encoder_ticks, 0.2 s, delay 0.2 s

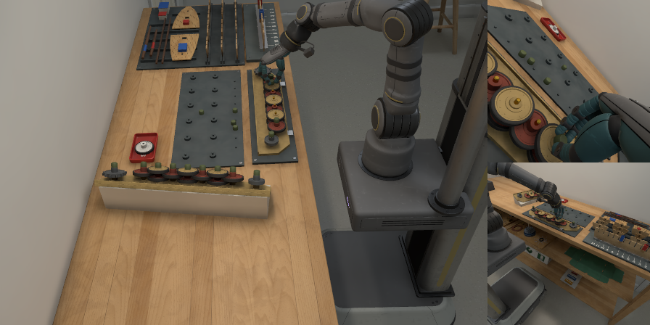R joints 88 -5 37 118 43 49 -76, 368 -222 883, 0 0 -100, 100 2 0, 8, tips 13 27 104, 20 47 106, 5 49 105. Torso joints 384. Base. Camera 427 983 1673, 2 -73 -68, -100 0 -4
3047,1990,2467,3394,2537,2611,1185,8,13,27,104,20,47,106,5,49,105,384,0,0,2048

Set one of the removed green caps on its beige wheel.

3047,1990,2466,3398,2539,2607,1181,0,13,32,103,20,44,105,5,47,104,384,0,0,2048
